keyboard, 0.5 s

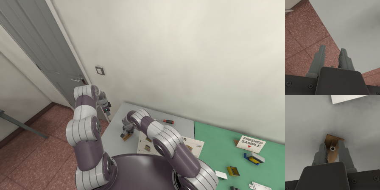R -116 879 369, 0 100 0, 96 0 -28, 26. L -313 735 491, 0 100 0, 51 0 -86, 31. Base. Camera 905, 0 71 70, 100 0 0

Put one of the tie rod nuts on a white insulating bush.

R> x26
